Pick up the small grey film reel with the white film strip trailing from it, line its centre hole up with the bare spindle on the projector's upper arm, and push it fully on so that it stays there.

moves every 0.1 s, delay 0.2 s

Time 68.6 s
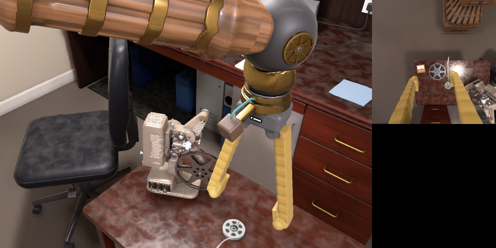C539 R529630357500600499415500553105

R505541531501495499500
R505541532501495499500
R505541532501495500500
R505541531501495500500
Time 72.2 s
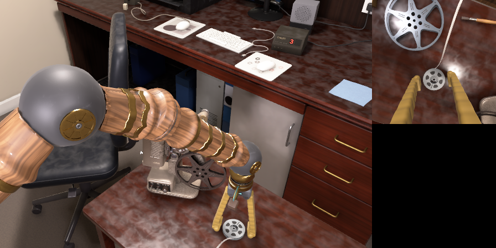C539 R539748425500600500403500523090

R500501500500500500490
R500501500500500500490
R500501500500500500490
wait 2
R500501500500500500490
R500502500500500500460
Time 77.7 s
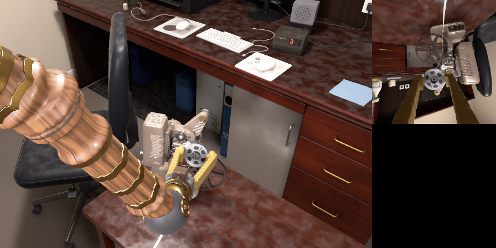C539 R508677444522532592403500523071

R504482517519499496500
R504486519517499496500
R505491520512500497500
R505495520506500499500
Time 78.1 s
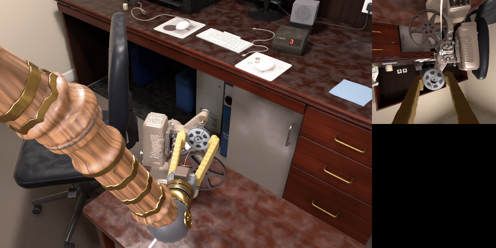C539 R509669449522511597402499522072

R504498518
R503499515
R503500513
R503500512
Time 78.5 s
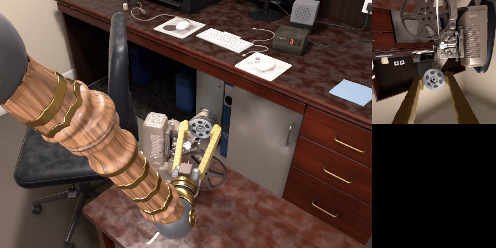C539 R512666459521500598402499521072

R502499511
R502499510
R502500509
R501500508
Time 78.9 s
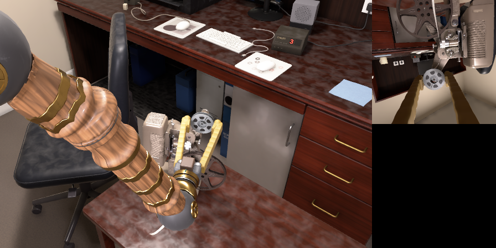C539 R513666463521499598402499521072

hold
hold
hold
hold
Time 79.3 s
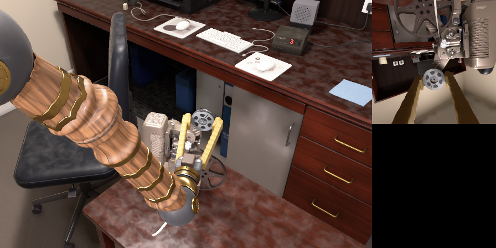C539 R513666466521500598402499521071

hold
hold
hold
R501500503500500500533
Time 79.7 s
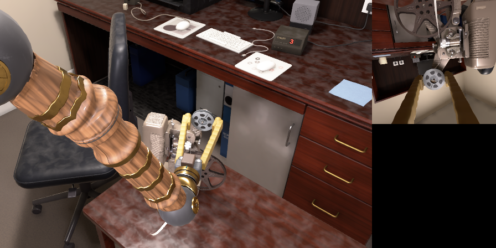C539 R513666466521500598402499521071

hold
hold
hold
hold
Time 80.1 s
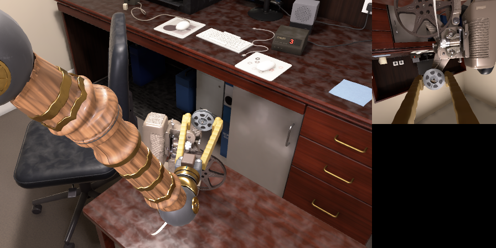C539 R513666466521499598402499521075

hold
hold
hold
R499499499
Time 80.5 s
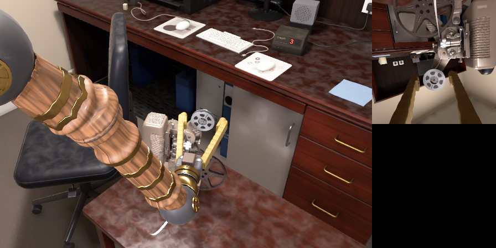C539 R513666467521500598402499521105

R498499492
R496499482
R494499472
R491497464
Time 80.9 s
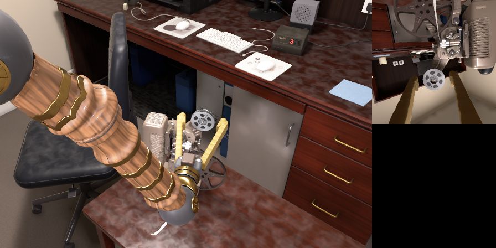C539 R513666464521500598402499521105

R490494459
R489492459
R490492464
R491493472
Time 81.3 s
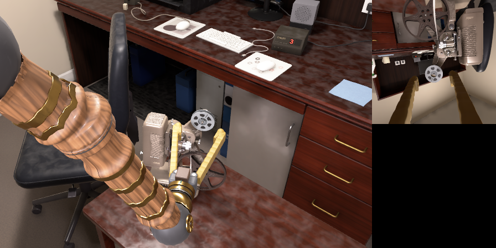C539 R509665448522500598402499522105

R495496484
hold
hold
hold
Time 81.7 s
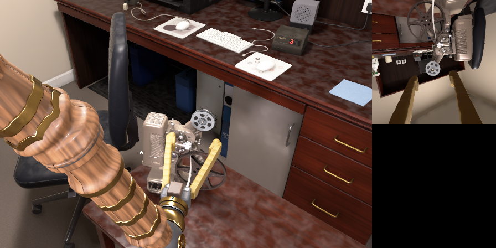C539 R506662438522500598402499522105

hold
hold
hold
hold
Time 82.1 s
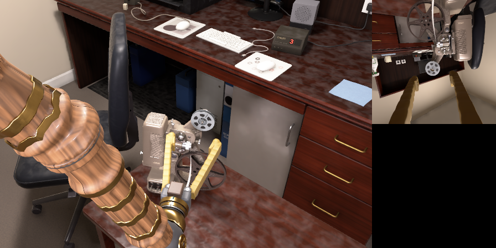C539 R506662438521500598402499521105

hold
hold
hold
hold
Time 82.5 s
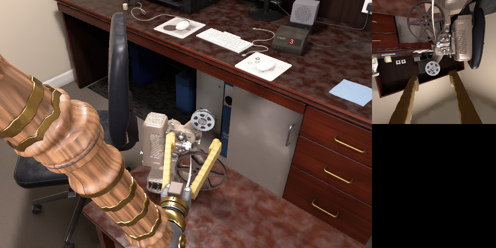C539 R506662438521500598402499521105

done
